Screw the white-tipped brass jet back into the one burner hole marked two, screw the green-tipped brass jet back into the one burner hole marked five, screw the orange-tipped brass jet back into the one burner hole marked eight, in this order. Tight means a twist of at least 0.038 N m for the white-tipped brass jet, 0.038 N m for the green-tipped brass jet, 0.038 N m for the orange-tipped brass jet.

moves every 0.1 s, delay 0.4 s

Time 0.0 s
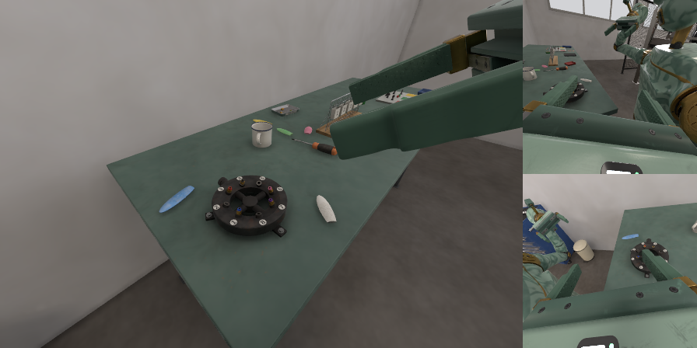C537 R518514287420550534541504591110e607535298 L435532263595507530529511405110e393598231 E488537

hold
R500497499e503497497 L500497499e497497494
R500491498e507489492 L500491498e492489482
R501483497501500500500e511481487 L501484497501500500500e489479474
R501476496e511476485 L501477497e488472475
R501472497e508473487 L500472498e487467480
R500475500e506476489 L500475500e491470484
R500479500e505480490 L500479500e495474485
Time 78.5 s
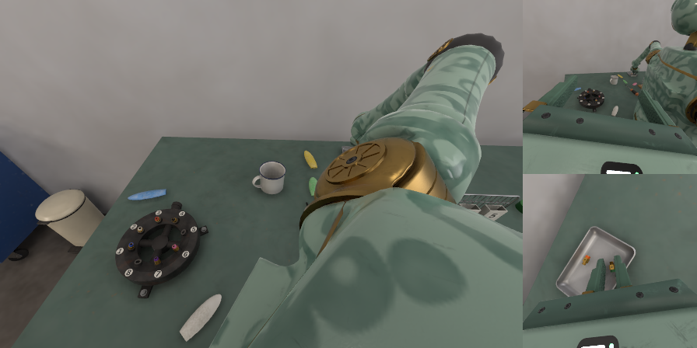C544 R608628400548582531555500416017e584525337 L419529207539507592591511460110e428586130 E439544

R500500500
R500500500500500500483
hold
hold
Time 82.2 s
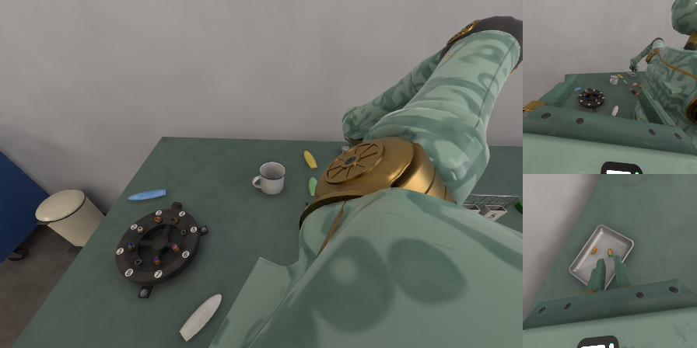C544 R601618398554577535555500417017e585520334 L419529207539507592591511460110e428586130 E439544

R513514509
R511515508500501500500
R508515505
R505513503
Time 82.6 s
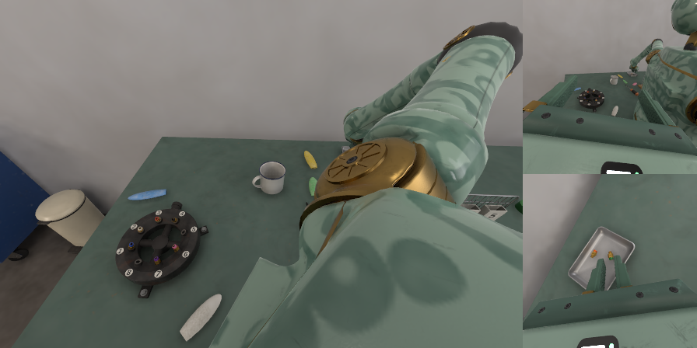C544 R604620400554577535555500416017e585521334 L419529207539507592591511460110e428586130 E439544

R502511501
R500508500
R500506500
hold
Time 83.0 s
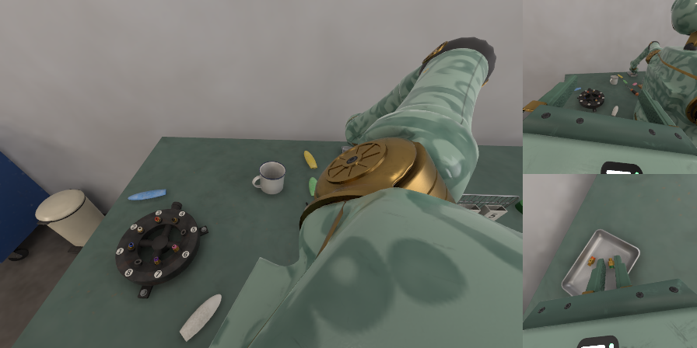C544 R608626403554577534554500416017e583526338 L419529207539507592591511460110e428586130 E439544

hold
hold
R500500499500500500483
hold
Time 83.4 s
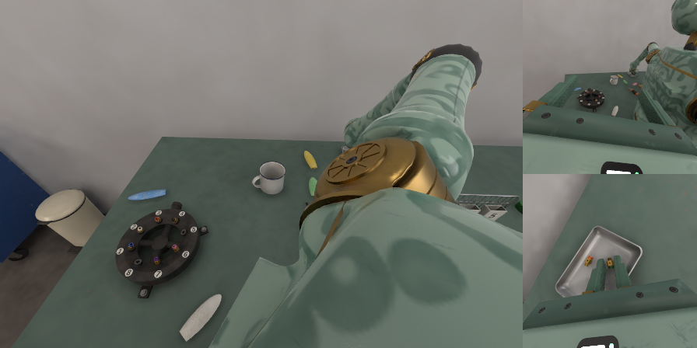C544 R608630403554577535554500416017e581529340 L419529207539507592591511460110e428586130 E439544

hold
hold
hold
hold
R498491502
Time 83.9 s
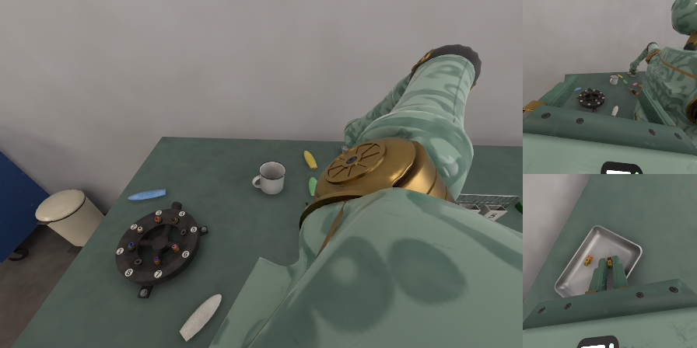C544 R608630403554577535554500416011e581529340 L419529207539507592591511460110e428586130 E439544

R494483503500500501500
R484474504499501504500
R471469505498501506500
R458471503496501508500e507488490
R451475499496501509500e506492492
R447479496496501510500e503494495
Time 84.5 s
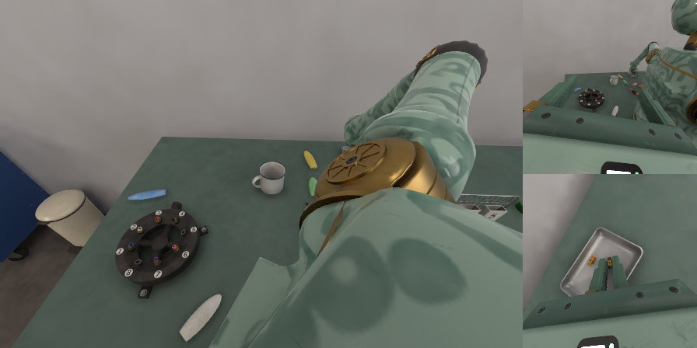C544 R607626403554577534554500416011e582527339 L419529207539507592591511460110e428586130 E439544

R445482493496501510500e500496499
R444485490496501510500e498498501
R444487487496501510500e497500503
R445490484495501510500
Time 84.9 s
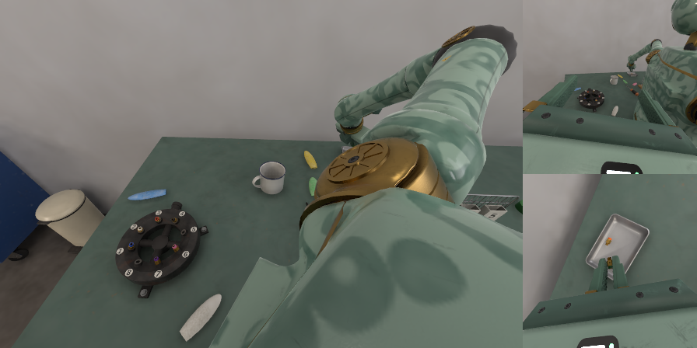C544 R591614405546584530552502415011e585522335 L419529207539507592591511460110e428586130 E439544

R445491482495501510500
R445492481496501509500
R445493479495502509500
R446494477495502510500
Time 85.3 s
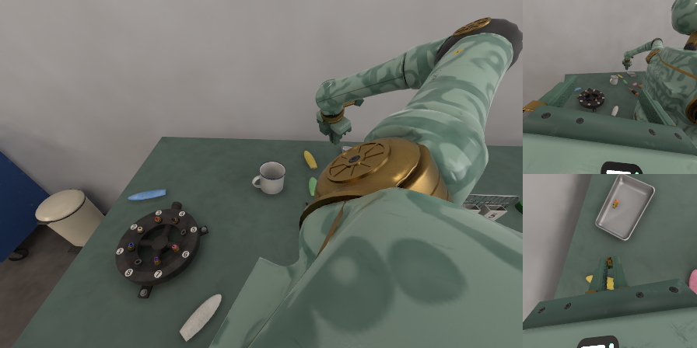C544 R567607401534591525550505414011e584521335 L419529207539507592591511460110e428586130 E439544

R447495475495502510500e492510509
R448496473495501510500e491513510
R448497473495501510500
R449498471495501509500
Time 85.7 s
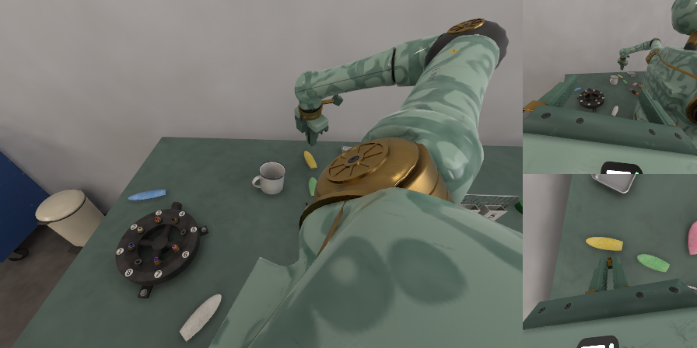C544 R544604393522596519548507412011e582522338 L419529207539507592591511460110e428586130 E439544

R450498470495502509500
R451499468495502509500
R452499467495501509500
R453500466495501510500
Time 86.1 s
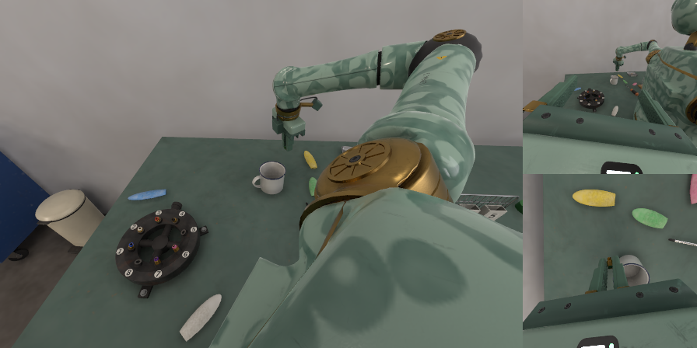C544 R522602382509599513545507411011e578526341 L419529207539507592591511460110e428586130 E439544

R454501466495501510500
R455502464494502509500
R455502463494502509500
R456503463495501509500
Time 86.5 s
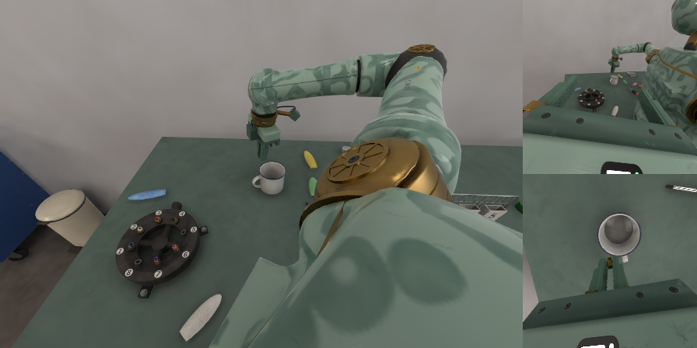C544 R501601369496600506542507410011e572532347 L419529207539507592591511460110e428586130 E439544

R458504462495501509500
R459505460495501509500e474521507
R460507459495501509500
R462509458494501509500
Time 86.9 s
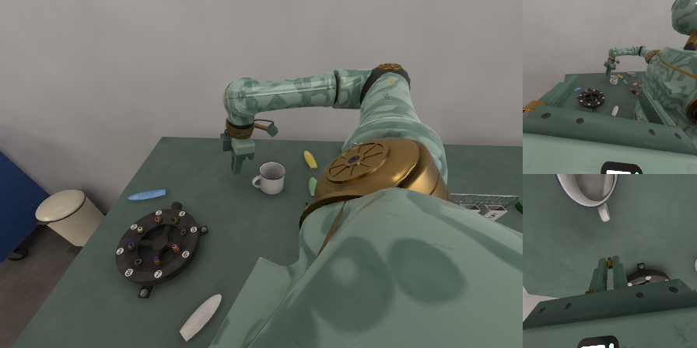C544 R481602354483599499539505408011e563541352 L419529207539507592591511460110e428586130 E439544

R465512458494502509500
R470515460495502509500
R477518464496501508500
R487518474497500506500
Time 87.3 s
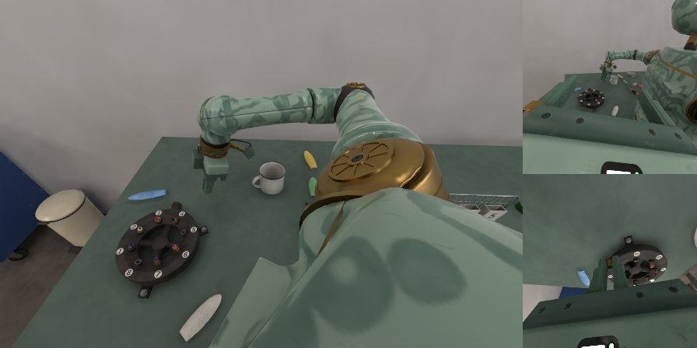C544 R463604337471595492537504407011e551551355 L419529207539507592591511460110e428586130 E439544

R496516485498500504500
R501510494
hold
R501501500
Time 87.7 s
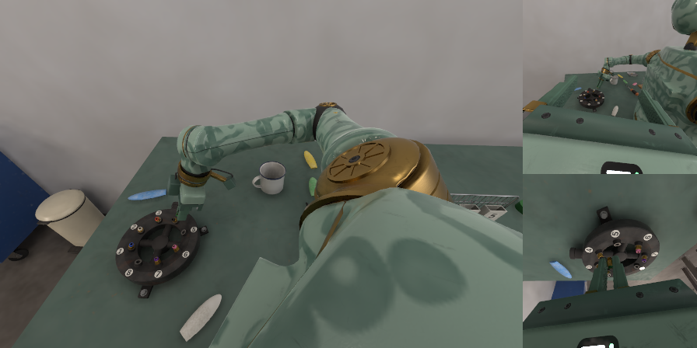C544 R450610320459590486534501406011e540562354 L419529207539507592591511460110e428586130 E439544

hold
hold
R502504501
R504507502500500499500
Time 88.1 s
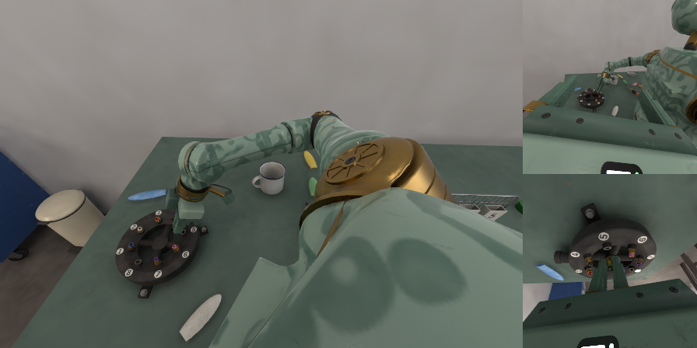C544 R449615316456588484534500406011e540565353 L419529207539507592591511460110e428586130 E439544

R505508501
R503506501
R502504501
R502503501
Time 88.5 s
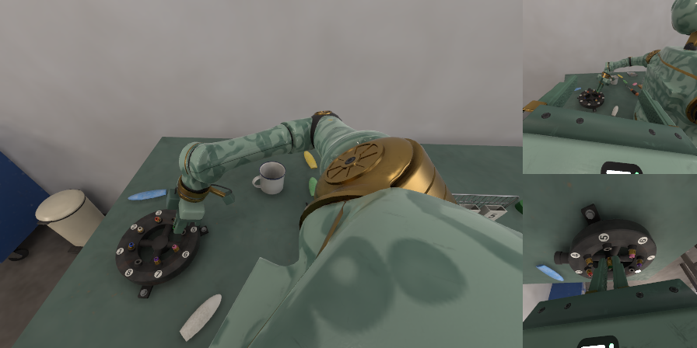C544 R449615316456588484535500406011e540565353 L419529207539507592591511460110e428586130 E439544

hold
R501502501501502500500
R502502501503508500500
R502503501505514501500
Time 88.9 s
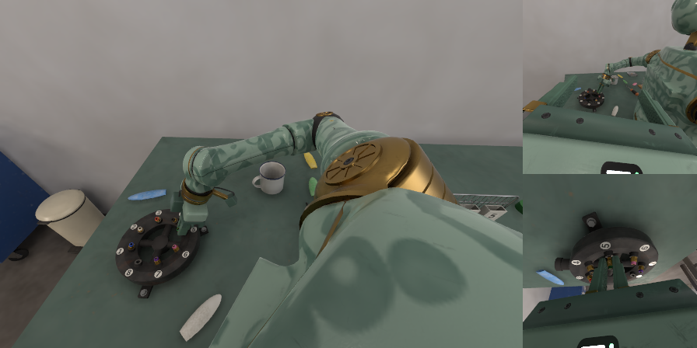C544 R450618316457589484535500406011e542566353 L419529207539507592591511460110e428586130 E439544

R502503500506517502500
R502503500507517501500
R502503500506517501500
R502504500506516501500
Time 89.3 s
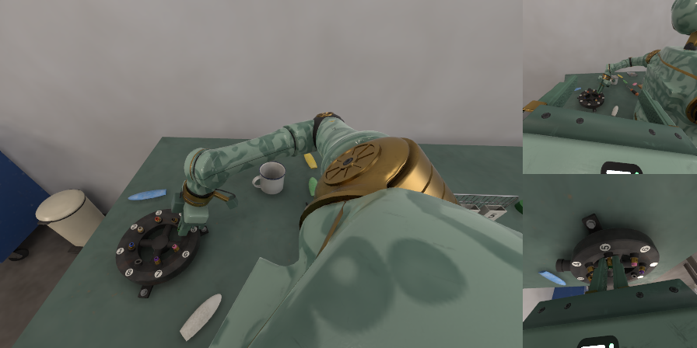C544 R451619317455589488530502405011e542566353 L419529207539507592591511460110e428586130 E439544

R502503500503510500500
hold
hold
hold
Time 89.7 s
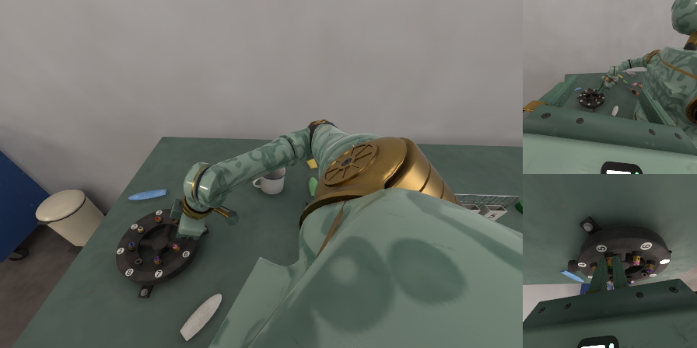C544 R451618316451587509505512401011e539571351 L419529207539507592591511460110e428586130 E439544

R501501500
R500498500
hold
hold
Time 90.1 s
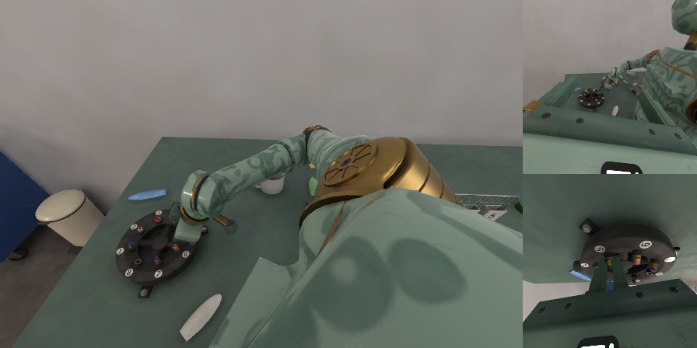C544 R450618316451586515496515401011e537573350 L419529207539507592591511460110e428586130 E439544

hold
R501499500
R501500500501500501514
hold
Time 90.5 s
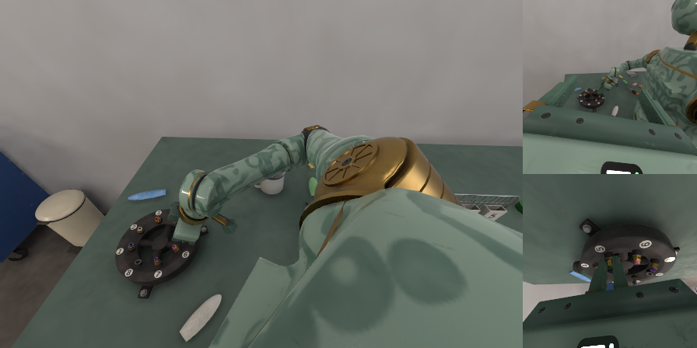C544 R450618316452587515496515401011e536573350 L419529207539507592591511460110e428586130 E439544

hold
hold
R501500500499501498500
R500501500499502490500
R500501500498502482500
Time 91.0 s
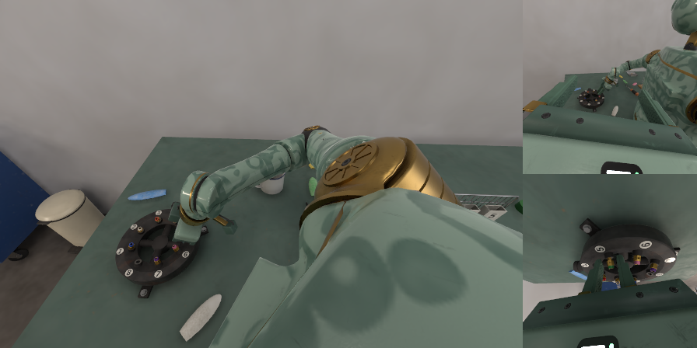C544 R450618316452586516496516401025e536573350 L419529207539507592591511460110e428586130 E439544

R499500499497496477500
R499500499495489474500
R500500499494480473500
R500500499493472473500
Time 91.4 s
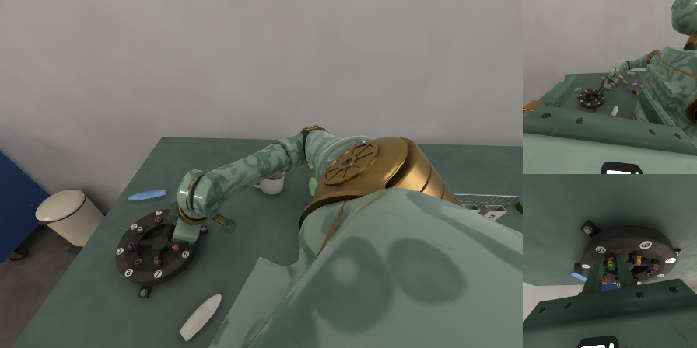C544 R451619316457589516495515401025e533574350 L419529207539507592591511460110e428586130 E439544

R501500498493468473500
R501500499496466474500
R501500499499465476500
R501500499500464478500
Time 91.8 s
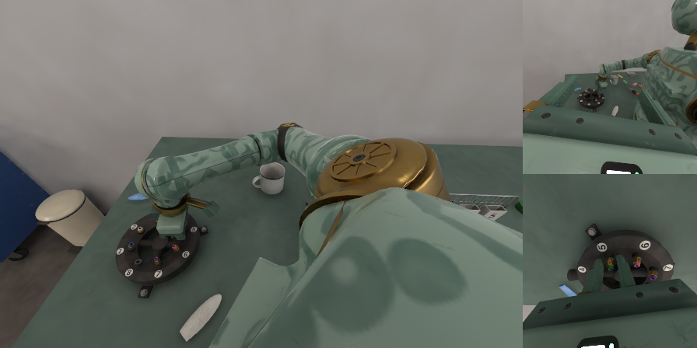C544 R450619316490599507516509402025e518571350 L419529207539507592591511460110e428586130 E439544

R501500499495459485500e475489491
R500500500487454492500e491494497
R501500500482452494500e499499500
R501500500481452494500e500500500
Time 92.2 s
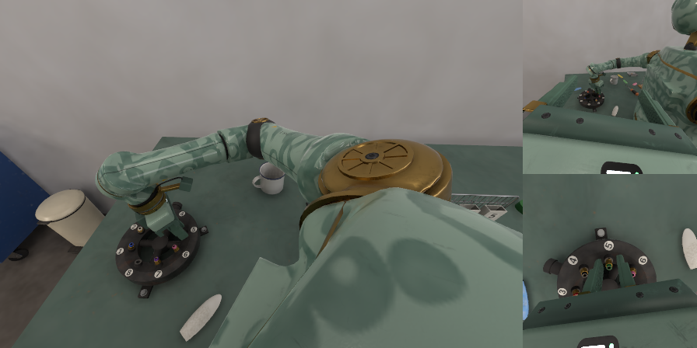C544 R451620316527596506561488421025e501566346 L419529207539507592591511460110e428586130 E439544

R500500500481452494500e501500501
R500499500481451494500e501501500
R501499500480451494500e501502500
R501500499480451495500e501500500
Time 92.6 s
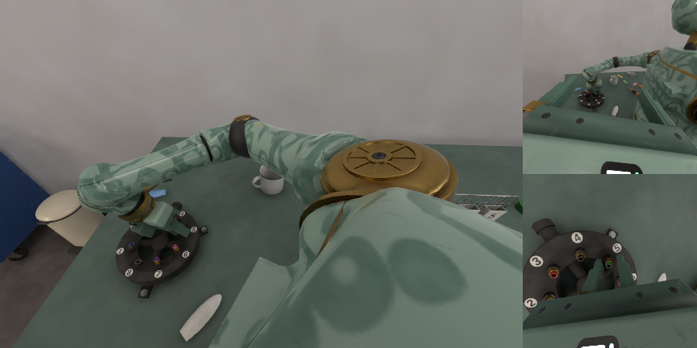C544 R451620316536592513592467477025e495563344 L419529207539507592591511460110e428586130 E439544

R500500500481452495500e501500501
R500499500481452494500e500501500
R500500500481451494500e500500500
R500500500481451495500e500499500
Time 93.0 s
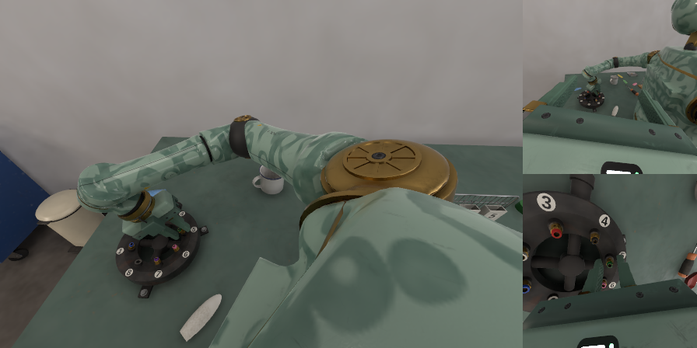C544 R451620317537592513577462552025e495563344 L419529207539507592591511460110e428586130 E439544

R501499500481452495500e500499500
R501499500482455494500e500500500
R500500500489471496500
R500500499496489499500
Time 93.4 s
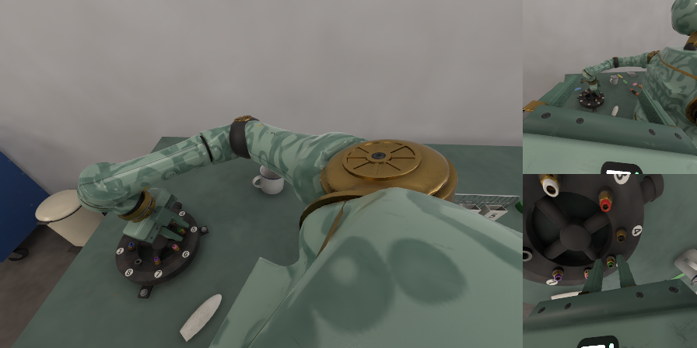C544 R451620316537592513517480596025e495563344 L419529207539507592591511460110e428586130 E439544

hold
hold
R500499501501500501493
R499498502501500502483
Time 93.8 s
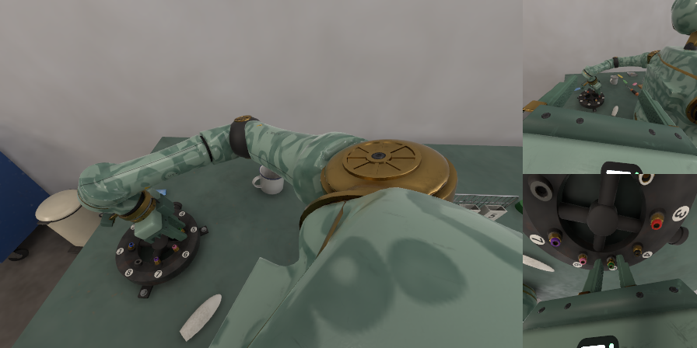C544 R451620317537592513458504591025e495564344 L419529207539507592591511460110e428586130 E439544

R499498502
R500498500501503501500
R500498500508520503500
R499498499515539505497
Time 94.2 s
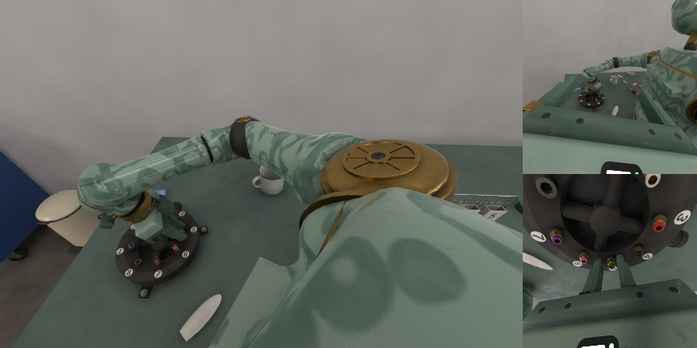C544 R451620316536592514457503590018e495564344 L419529207539507592591511460110e428586130 E439544

R499498499518548506500
R499498499518550507500
R499498499518550507500
R499498499518550507500
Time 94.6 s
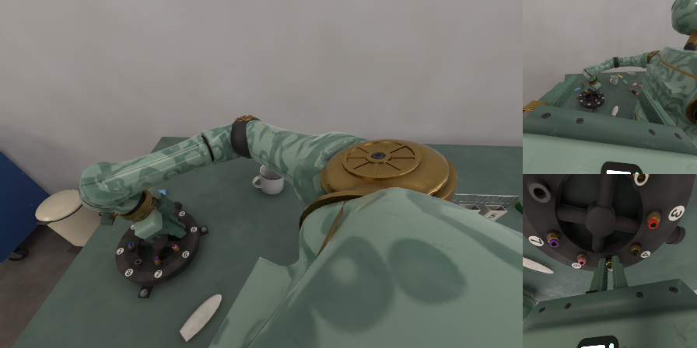C544 R450620317534593514468498595010e495563345 L419529207539507592591511460110e428586130 E439544

R499498499519550507500
R499498499518550506500
R499498498518550506500
R499498498518549507500
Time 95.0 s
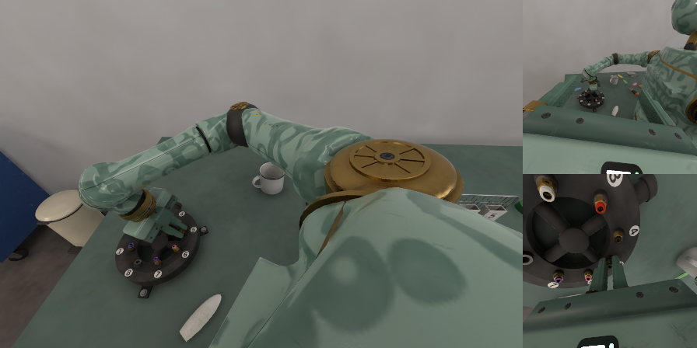C544 R450620317535593514539472588010e494556346 L419529207539507592591511460110e428586130 E439544

R498498498518549507500
R498498498518550507500
R498498498518550507500
R498498498518550507500
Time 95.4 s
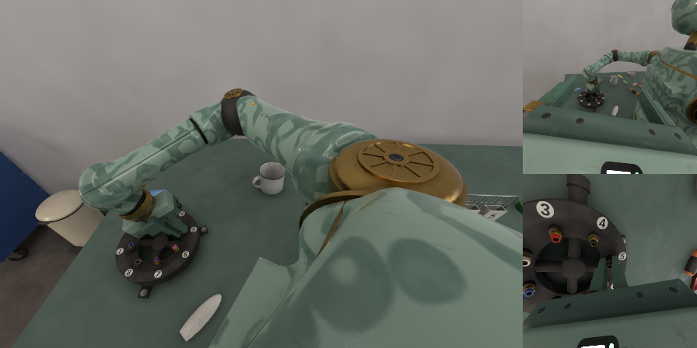C544 R451620317535593514588462529010e492549346 L419529207539507592591511460110e428586130 E439544

R498498498518550507500
R498498497518550507500e494488496
R498498497517549507500
R498498497517549507500
